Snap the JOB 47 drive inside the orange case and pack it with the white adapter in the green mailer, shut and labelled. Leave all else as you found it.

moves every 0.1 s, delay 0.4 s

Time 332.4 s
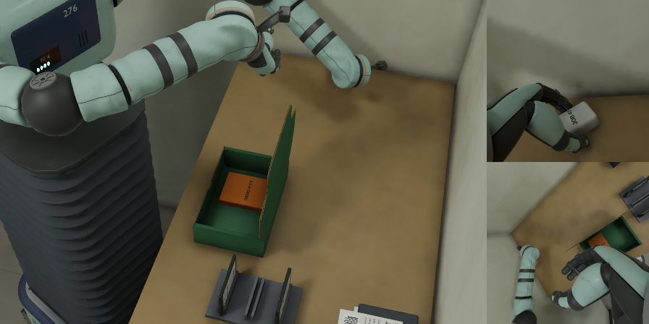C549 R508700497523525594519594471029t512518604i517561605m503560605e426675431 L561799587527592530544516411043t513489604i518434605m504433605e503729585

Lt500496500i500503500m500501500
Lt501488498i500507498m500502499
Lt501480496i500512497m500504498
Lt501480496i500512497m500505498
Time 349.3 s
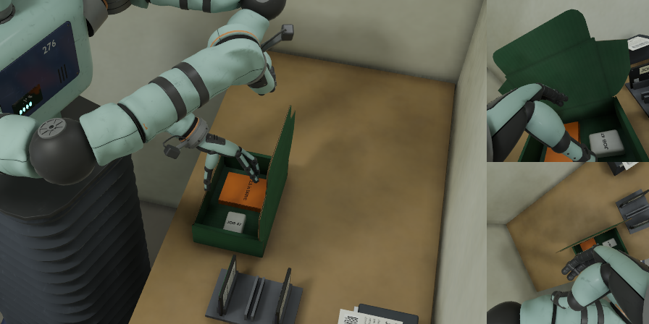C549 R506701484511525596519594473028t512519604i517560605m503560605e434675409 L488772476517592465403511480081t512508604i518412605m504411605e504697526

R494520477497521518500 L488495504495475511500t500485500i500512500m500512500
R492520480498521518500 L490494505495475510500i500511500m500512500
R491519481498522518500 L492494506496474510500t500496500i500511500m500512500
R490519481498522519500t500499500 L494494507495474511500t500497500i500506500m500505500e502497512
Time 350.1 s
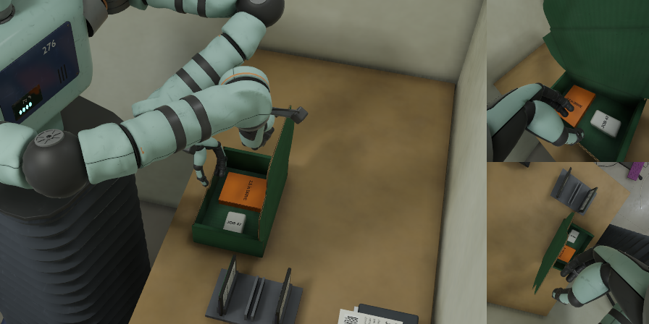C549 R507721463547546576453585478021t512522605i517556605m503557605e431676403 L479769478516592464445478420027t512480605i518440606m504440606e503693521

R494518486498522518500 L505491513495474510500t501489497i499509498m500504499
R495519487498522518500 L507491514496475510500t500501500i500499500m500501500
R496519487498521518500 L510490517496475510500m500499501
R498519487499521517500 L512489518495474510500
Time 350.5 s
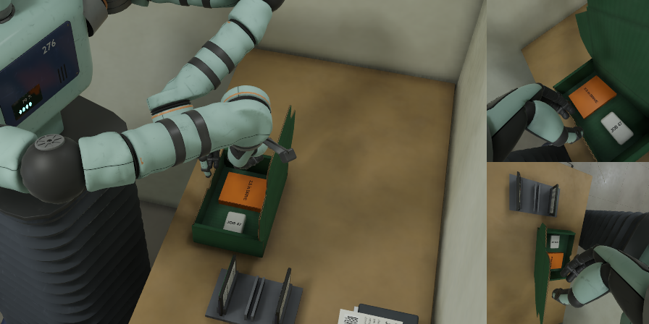C549 R504730455554562557426567497022t512522605i517556605m503557605e431678403 L479766482516591462485465408022t513478604i518444605m504442605e504690533

R500520487499522517500 L515488519495474510500
R501519488499521517500 L517488520495475510500
R501515490499517513500 L520487521495475510500
R500510493499512509500 L522487523496474510500
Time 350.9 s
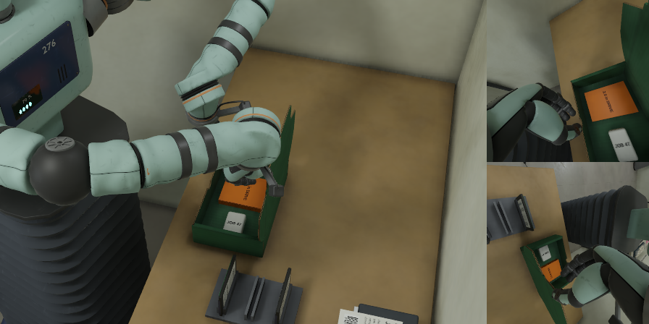C549 R502740448550578538413545523022t512522605i517556605m503557605e434683406 L483763489516591462527459413019t513476604i518444605m504444605e503687549

R499504496499506505500 L525486523496474509500
R498500499 L528486524495474509500
L532486524495475509500
L535487523495475509500
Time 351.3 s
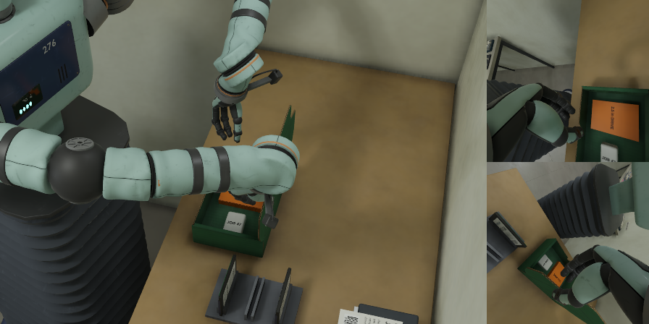C549 R503748443541588524415527546022t512522605i517556605m503557605e436688411 L491758497517591461561460432022t513478604i518443605m504443606e498684563

L537488520495476508500
L537491515495477507500
L528495507497483504500
L518498500498489502500
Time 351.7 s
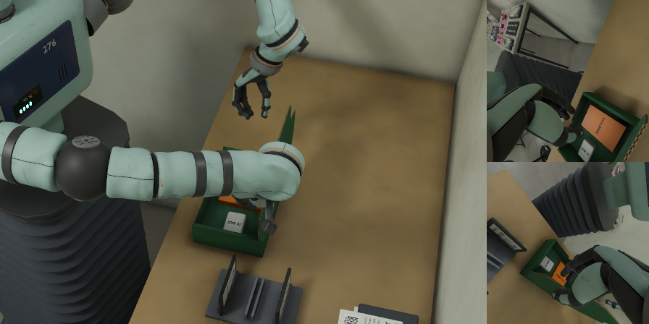C549 R503749443538590522417523550022t512522605i517556605m503557605e437690414 L506752509519591462590468469022t513478604i518443605m504443606e489680579

L507499498
L500499499
hold
L498498500500500500500
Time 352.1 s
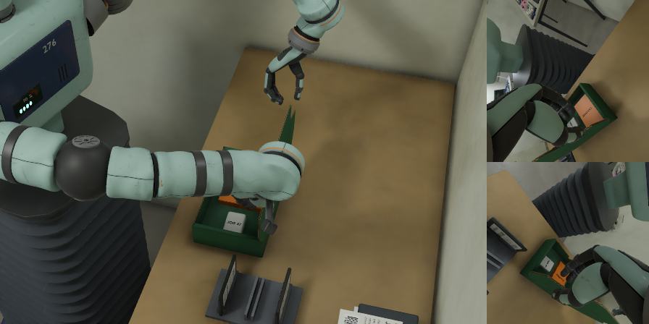C549 R504750443538590522417523550022t512522605i517556605m503557605e437690414 L521749515522590462597476500022t513478604i518443605m504443606e489681580

hold
hold
R498505500 L498504496
R497511502500501500500 L497510493
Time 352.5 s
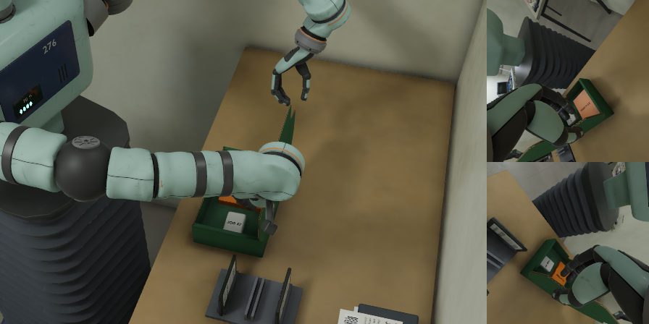C549 R504749442538590522417523550022t512522605i517556605m503557605e437690414 L522750514522590462597477502022t513478604i518443605m504443606e489681580

R498516504 L497515492
R499518506 L496519492
R499516506 L496517494
R499511504 L497511496
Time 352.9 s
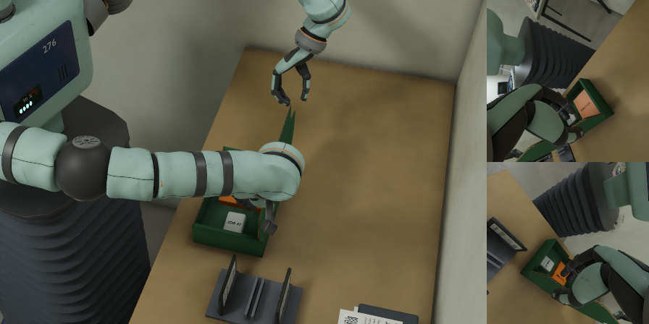C549 R504751443538590522417523550022t512522605i517556605m503557605e437691414 L522751514522590462597477502022t513478604i518443605m504443606e490682579

R498505502 L498505498
hold
L498498499
Rt500503500i500497500m500497500 Lt500497500i500502500m500503500
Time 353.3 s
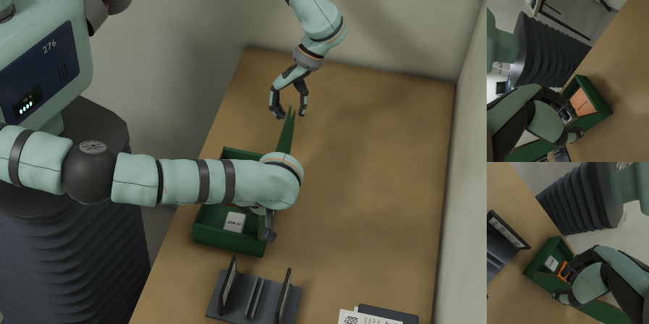C549 R504758445538590521417523551022t512522605i517556605m503557605e438696417 L522759511522590462597477502022t513478604i518443605m504443606e492685577

Rt500505500i500495500m500495500 Lt500495500i500505500m500506500
Rt500505500i500495500m500494500
Rt500505500i500494500m500494500 Lt500496500i500505500m500506499
Rt500505500i500494500m500494500 Lt500496500i500505500m500506499
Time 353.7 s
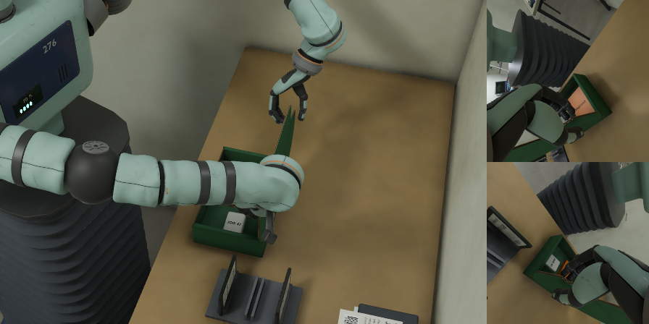C549 R504760445538590521417523551022t512522605i517556605m503557605e438697418 L521760510522590462597477502022t513478604i518443605m504443606e492686576

Rt500505500i500494500m500494500 Li500505500m500505500
Rt500505500i500494500m500494500 Lt500496500i500505500m500505500
Rt500505500i500494500m500499499 Lt500496500i500505500m500505500
Rt500503499i500498499m500497498 Lt500501500i500505500m500505500
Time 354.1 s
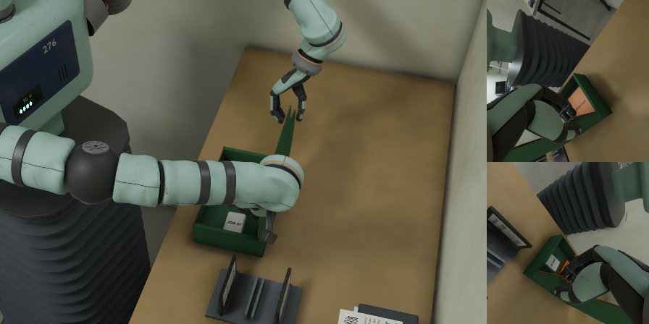C549 R504760445538590521417523551010t513528605i517550606m503550606e438697418 L521760510522590462597477502011t513473604i518449605m504450605e492686576

Rt501509496i500495497m501495497 Lt500497499i500502499m500501499
Rt502515494i499492496m501493497 Lt501491497i499504498m500502498
Rt502517493i499492495 Lt502484494i499507496m500504497
Lt502484494i499508496m500505497
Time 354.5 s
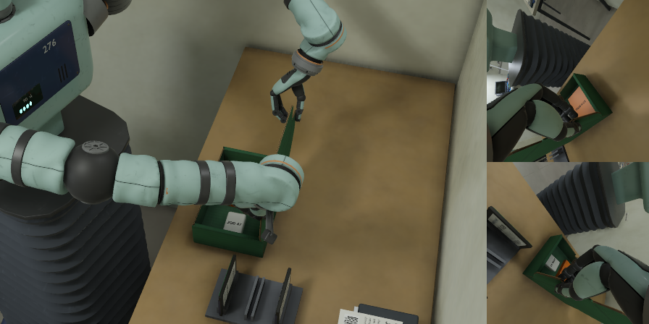C549 R504760445538590521417523551003t512531605i518545606m503548606e438697418 L521760510522590462597477502004t513471605i518454606m504455606e492686576

Lm500507497
hold
hold
hold
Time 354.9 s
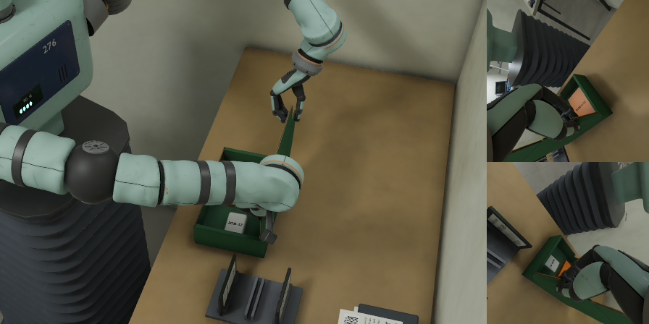C549 R504760445538590521417523551000t512532604i517543606m504545605e438697418 L521760510522590462597477502000t513468604i517457604m504454605e492686576

R497498500500502500500 L498498500500498500500
R496498501501505501500 L497498500500496501500
R494498501502508502500 L495498500500492502500e498497501
R493498502502512502500 L493498500499487503500
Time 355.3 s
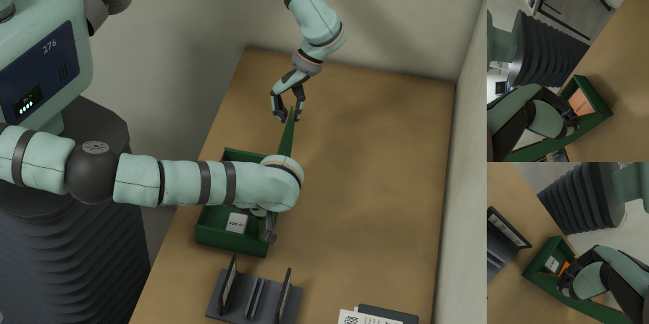C549 R504760445538590521417523550000t512533604i517544605m504545605e438697418 L521760510522590462597477502000t513468604i517458604m503455605e492686576

R491498504503517503500 L491497499499483505500
R490498505505520504500 L490498499499480506500
R491498506506521505500 L490498497498478506500
R492498507506522504500 L490497496497478506500
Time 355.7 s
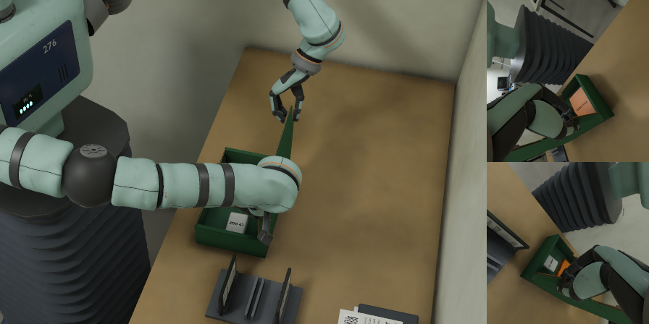C549 R503760446538591519422520559000t512533604i517543604m504546605e437696413 L520760510523590464597480511000t513468604i517458604m503455605e491685578

R493498509506523503500 L490498495496478506500t501485495i500505498
R494498510507523503500t503516494i500494498 L490498493495477506500
R495498510507523502500 L490498492494477505500
R496499510507523501500 L491498492494478504500
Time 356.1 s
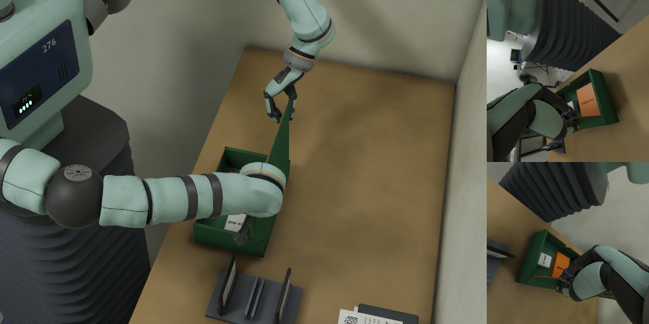C549 R500760447537592514442511581000t512532604i517542604m504546605e432697402 L517760510525592470590489541000t513469604i517459604m503455605e488684582

R495500511507522499500 L490499492494478502500i499507496m501503498
R494501512506522496500 L488501492493478500500
R491503512506522492500 L485503493491478497500
R490505515506521489500e503464503 L483504494489479494500
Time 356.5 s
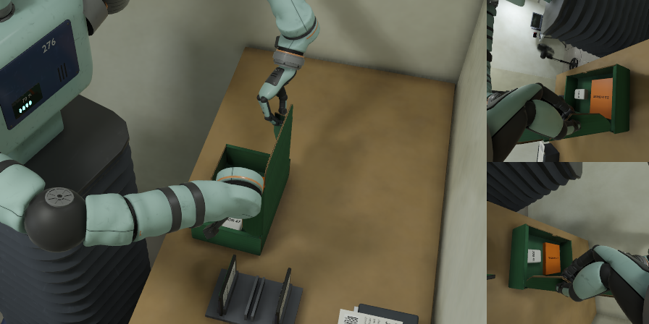C549 R498760451538592509474501597000t513532604i517543605m504545605e427698394 L514760508528592473571500570000t514468604i518457604m503458604e484683587

R487506517506516489500e519436532 L483505495489483492500
R485507512505512489500t501515494i500491496e523436551 L483507497490487492500
R486508506503510487500m500498499e517465544 L484509499491491490500t498487494i499510496m500501499
R487510503501508485500e511497523 L483510500491493488500
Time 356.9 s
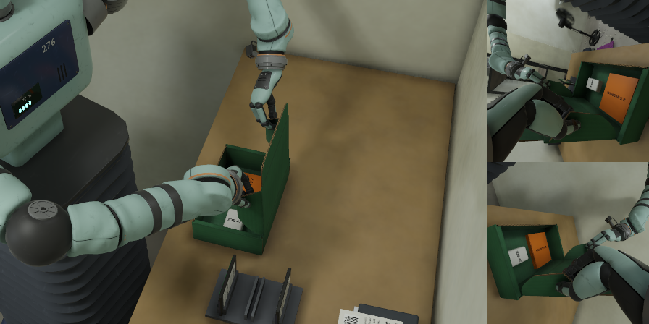C549 R496761456547588503508492599000t513533604i517543605m504544605e425690391 L509761505539588473543508590000t514468604i517456604m504458604e479681591

R485513502499505484500e508515510 L481512499492496487500
R485515502497502485500e506524502 L482513499494499487500
R486517502497499486500e503530495 L484514501495501487500
R487517503496499486500e501535492 L485515502495501486500
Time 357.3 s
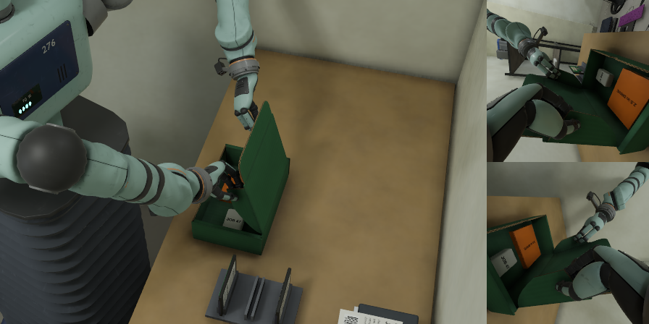C549 R491764461563578500523482595000t514533604i518544605m504543604e432674406 L503765505555578470528517595000t513467604i517455605m504458604e476688595

R488519503496499486500e500536493 L486517502496501486500
R490520503496499486500e499541496 L487518501496501486500
R492519503496499486500e495542493 L489518501496501486500
R492520502496499486500e493542494 L490519500496501487500
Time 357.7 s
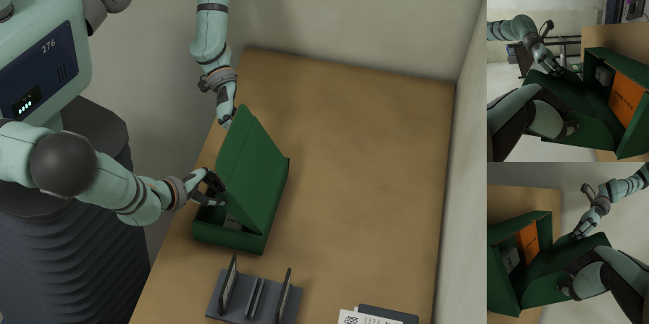C549 R485770462578562496521479595000t513534604i518544605m504544605e433685405 L497770506570562465529521593000t513467603i516456605m504458604e474699597

R494519501497499488500e493537498 L492517500497501488500
R496516501497499490500e494530500 L494514500498501490500
R497512501497499492500e494523499 L495510499499501493500i500511495m500501500
R499508501498499495500e494517498 L496506499499501495500
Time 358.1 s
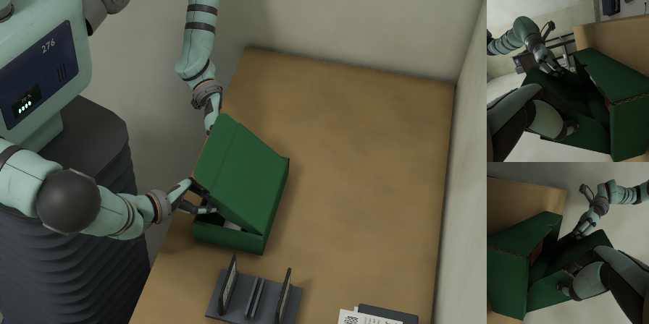C549 R481777463589544494517480597000t513534604i518545605m504544605e431703401 L493778507581544461534520592000t513467603i516456605m504458603e470713598

Rt501507498i499495498m500499500e496510499 L497503499t499494498i500506498
R499502500499500499500t501500500i500499500m500499500 Lt501500500i501500500m500500499
Rt500499500i500501500m500501500 Lt500501500i501499500m500499500
Rt500499500i500502500m500502500 Lt500501500i500498500m500498500
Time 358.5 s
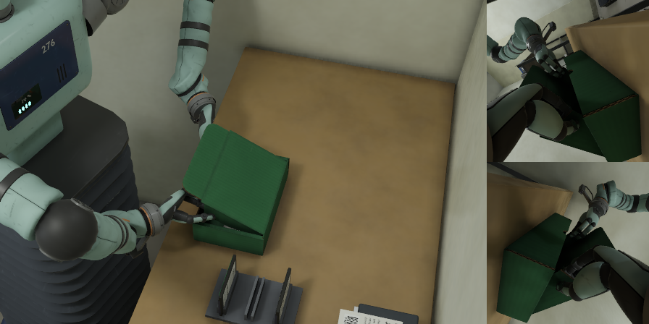C549 R479783463595531493513481597000t513534604i518545605m504544605e428713400 L491783507585532459537519591000t513467603i516455605m504458604e468720598

Rt500499500i500503500m500503500 Lt500501500i500497500m500497501
Rt501499499i500504500m500503500 Lt500502499i500497500m500496500
Rt501494500i500508500m500508500 Lt500505500i500493500m500491501
Rt500494500 Li501493501m500491501
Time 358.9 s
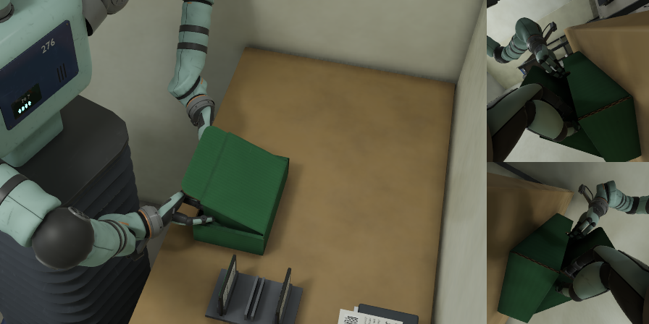C549 R479784463595530493513481597001t513532604i518545606m504544605e428714400 L491784507586531458537519591001t513470604i516455605m504458603e467721598

Lt500504501
Rt500497500
Li501499500
Rm500501500 Lm499499500
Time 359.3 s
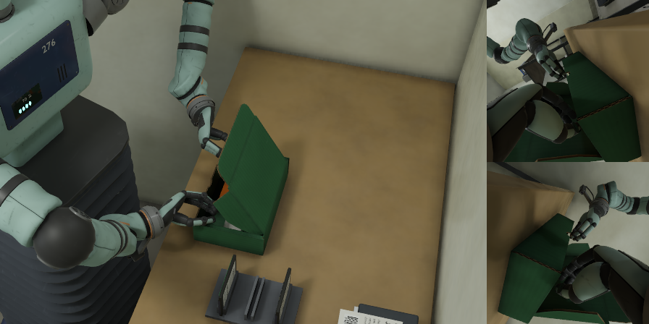C549 R479784463595530493513481597009t513528604i518551605m504550605e428714400 L491784507586531458537519591010t513473603i516450605m504451604e468721597

R496497501t500497500i500502500m499503500 L496497501t500502500i500498499m499497500
R491495502 L491495502i500498500
R484492504i500502500 L484492504500500499500i500498500
R477489506m500501500 L477489505
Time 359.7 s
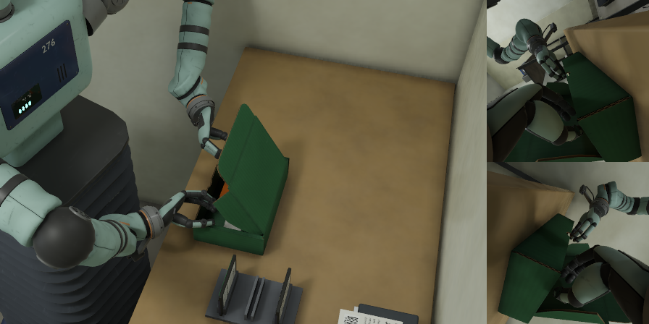C549 R479784463595530493513482597017t513525604i518554605m504554605e428714400 L491784507586531458538519591017t513476604i518446606m504446605e468721597

R477489506e498498496 L477489505
R483492504e500498498 L483491504
R490495502 L490495502
L495497500
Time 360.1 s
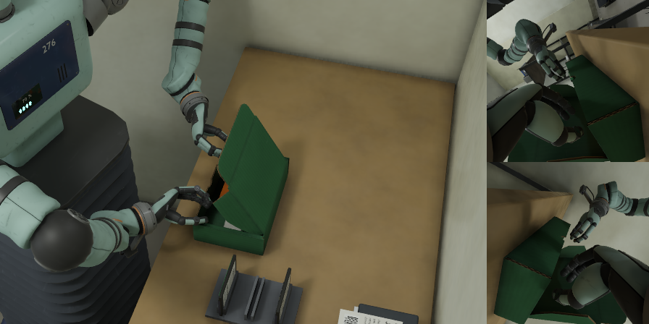C549 R474782465595530493513482597022t513522604i518556605m503557605e427714399 L486782508586530458538518591021t512477604i518444605m503443605e466720599

L498498500
R498499500
hold
hold
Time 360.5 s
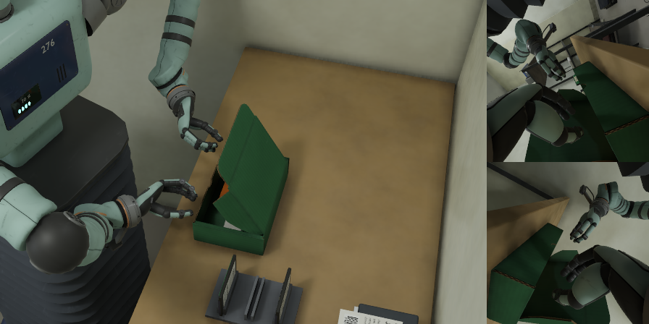C549 R468779466595530493513482597022t513522604i518556605m503557605e426714397 L480779510586530458538518591022t512478604i518444605m503443605e464718601

hold
R500499500
hold
R499499500
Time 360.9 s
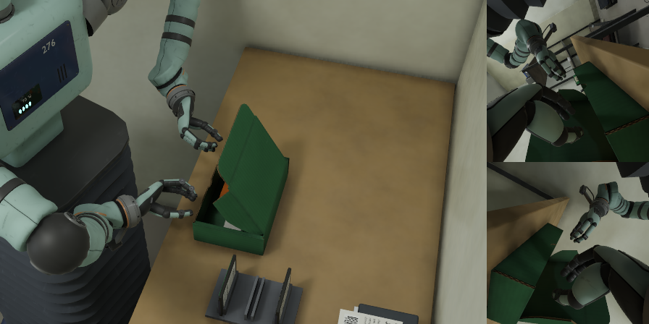C549 R468779466595530493513482597022t513522604i518556605m503557605e426714397 L480779510586530458538518591022t512478604i518444605m503443605e464718601

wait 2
R500490503503503503500t500502500i500497500m500498500 L503496507500502498500t500503500i500497500m500497500
R502481507507508506500t500504500i500495500m500495500 L509493516501505495500t500509500i500491500m500492500
R504472511512513510500i500495500e499497498 L517489526501509491500t500514500i500486500m500486500
R506465514515516513500i500495500m500495500e500497499 L525485533501512488500t500518500i500483500m500483500
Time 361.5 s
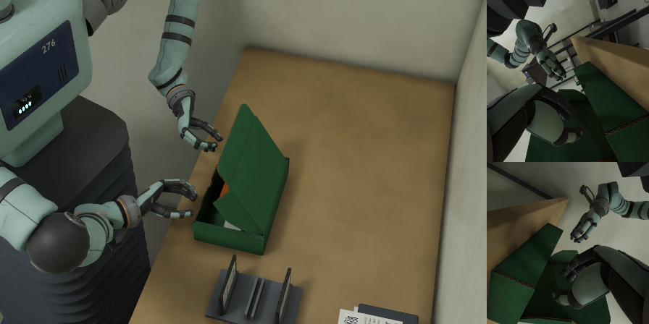C549 R468779467595530493513482597022t513522604i518556605m503557605e426714397 L480779510586530458538519591022t512478604i518444605m503443605e464718601

R507463516516517514500t500503501i500495500m500495500e501501501 L531481533502516484500t500518500i500483500m500483500
R507464517516517514500i500494500m500495500e502506505 L534479529503518481500i500489500
R509467516516517514500t500503500i500494500m500495500e503509509 L535479519503519480500
R509469516517517515500t500505500i500494500m500495500e504510513 L534479510504519479500
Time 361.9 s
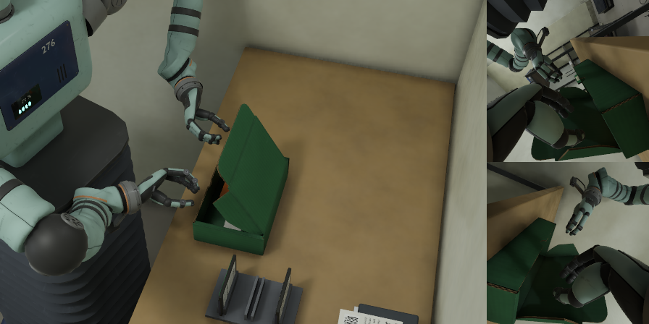C549 R469773469591540486526473593015t513525604i518553605m503553605e426713396 L484777516584524452546515588036t512484604i518436605m503436605e466709602

R510472516517517515500t500506500i500495500m500495500e506512517 L532480501504519478500
R511474514516517515500m500495500e507512520 L529482493504519478500
R512477513516517516500t500505500m500497500e507511522 L527484485504519478500
R512480512516517516500t500504499i499497499e507508524 L525485480504519478500
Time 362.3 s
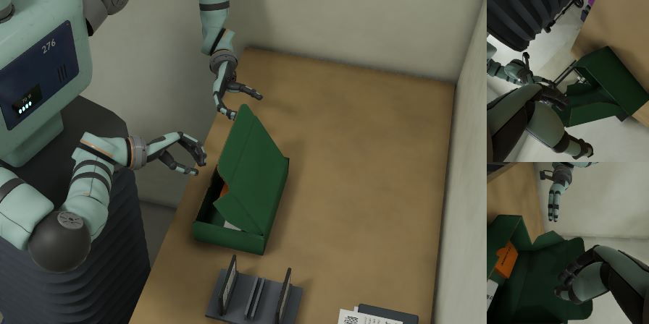C549 R474757477571567477560461570006t513528605i518546606m503547605e427715400 L501767529570503428572493569070t512502604i518420606m503420605e470694600

R513483510516517516500t501516494i498489496m501495498e507506524 L522487476505519478500
R514485508516517516500t503528486i498481491m501491495e507504523 L520489473505518478500
R516489505515517516500t503521490i499485493m501493496e507500521 L518490470505518479500
R517492503515516516500t502511495i501491496m500497498e506499519 L515492469506518478500
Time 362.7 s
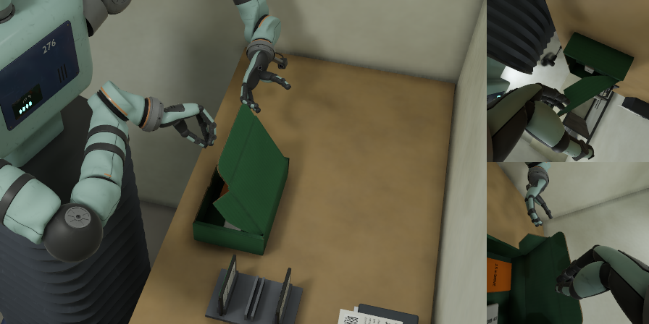C549 R479747484545587481584465542000t513533605i518543606m503542605e430720409 L514759524543488411581463544070t512503604i518420606m503419605e475696597

R518495499515516516500t501502499i501498499m498500500 L513494469506518478500
R518498496514516516500t500500499i500499499m498501500e506491510 L511496468506519478500
R515500495511513513500e506484503 L508498468506519479500
R511500495508509508500e504489501 L506499469506518478500
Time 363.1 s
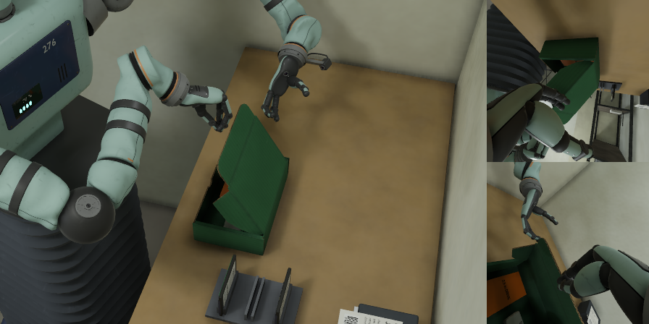C549 R485742488518598495598483511000t512537604i517541605m505540605e433721418 L522755512511486402573434518070t512503604i518420606m503419605e483701589

R504499496504505504500i500498500 L503502471506518478500
L501504473507518478500
R498498500m501499500 L499505476507518479500
L497508478507519479500
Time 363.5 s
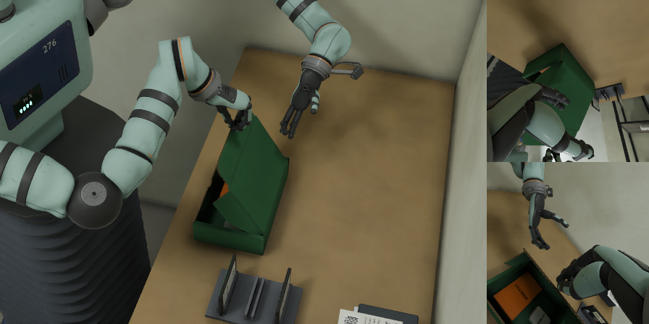C549 R492742487496599512599506488000t512535603i518542605m503541605e435716421 L526755498479496402549413493070t512503604i518420606m503419605e492704577

L494510481507519478500
Rt501503499 L492512484507518478500
L490514488507518479500
L488515491507518480500
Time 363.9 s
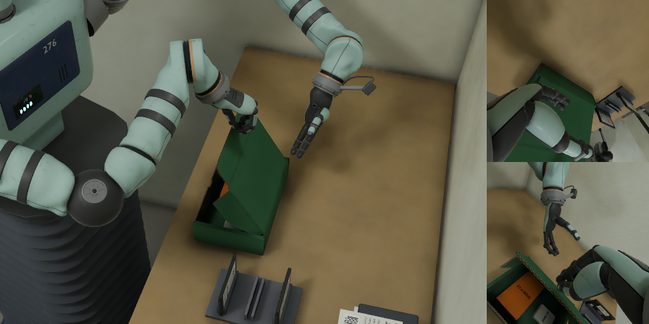C549 R493742486494599515599508485000t512535603i519542606m503541605e435716421 L526757488457514411518404477070t512502604i518420606m503419605e496703569

Ri499498499 L489513495505515484500
L491510498504510489500
L495504499502505494500
L497500500
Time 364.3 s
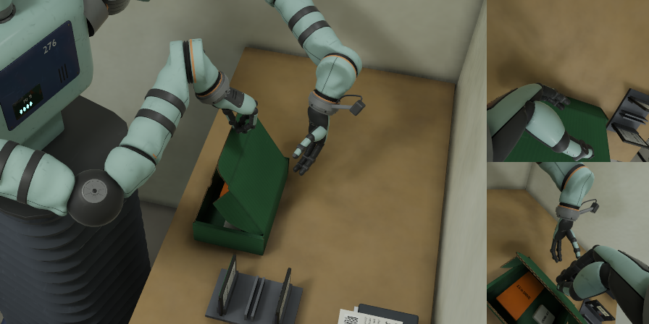C549 R493742486494599514599508485000t512535603i519542605m504541605e435716421 L523766481441543432473409467070t512502604i518420606m503419605e500701560

L498499500
hold
L497501499
R494501500500500498500 L490513494
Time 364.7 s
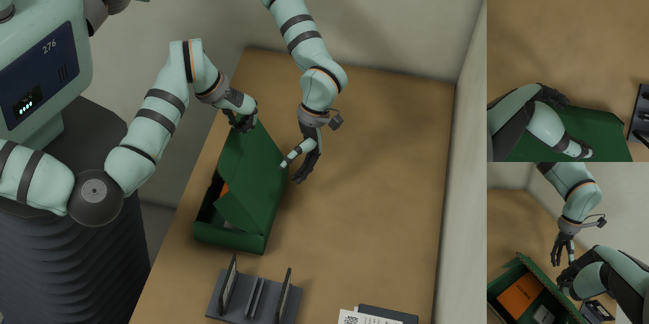C549 R493742486494599514599508486000t512535603i518542605m504541605e435716421 L520770480439554442456416468070t512502604i518420606m503419605e500701559

R489503501500500496500 L482525489
R485506502499499494500 L481526489500501499500
R484508503498500490500 L485521492
R485510502498500486500 L491511495
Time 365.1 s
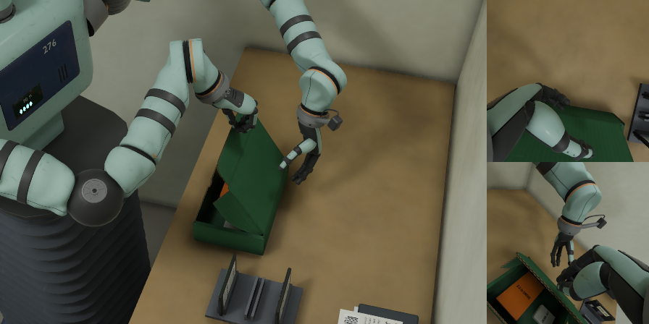C549 R493742486494599514599508486000t512535603i518542605m504541605e435716421 L520771480439554442456416468070t512502604i518420606m503419605e500701559

R488512502498500483500t501515494i499489495m500495497
R490514502497500482500t503527486i498481490m500491495
R491516501497500481500t505532479i497477486m501489493 L498500500500500500500
R490516502497500479500t504525483i496480488m500490494
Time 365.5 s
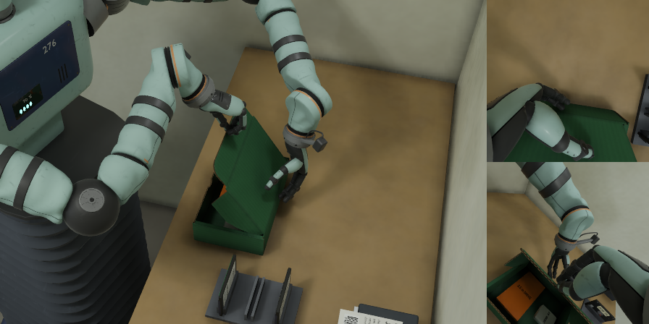C549 R488745488507599513599495486000t513535603i518542605m504541605e433722417 L513782476439554442455416468071t512502604i518420606m504419605e500708556

R489517503496500478500t503521487i497483490m499491495
R488518503497500478500t504517491i498486493m500493496e493512500 L499497500
R489515502498500481500t504518490i499487493
R496498500499500497500t505519490i498487493
